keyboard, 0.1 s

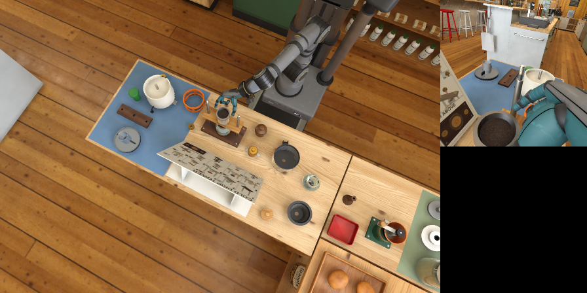R -13 1123 485, -27 81 -53, -89 0 45, 45, tips 13 -1 105, 13 79 106, 6 36 58. Base. Camera 1346, -3 96 28, 100 3 0

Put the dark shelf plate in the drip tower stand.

> d2 r2 w9 q2 middle 0 0 2
